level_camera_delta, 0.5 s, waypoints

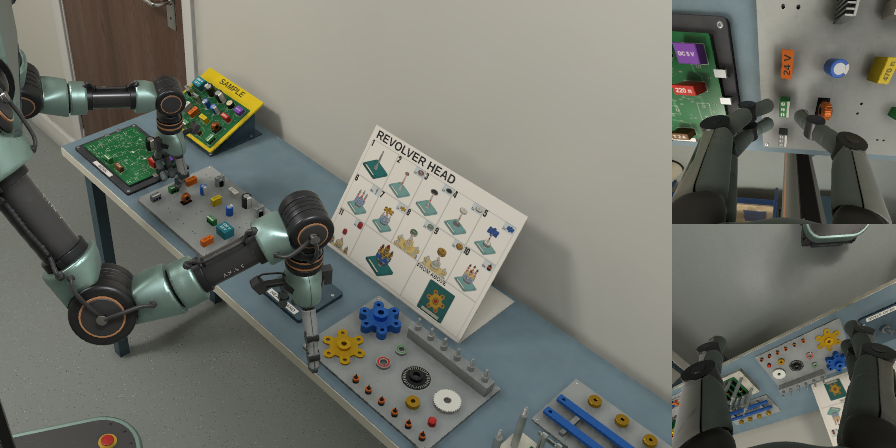R -1 1002 929, 0 100 0, -30 0 95, 126, tips 0 -75 146, 12 74 147, -12 74 147. L -328 1203 1596, -3 100 3, 68 4 -73, 22, tips 0 20 146, 12 -19 147, -12 -19 147. Base. Camera 1245, 4 64 77, 100 -6 0

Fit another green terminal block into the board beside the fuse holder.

R500500500500500500500 L500522500500500500488t500494500i500505500m500505500 B500500500
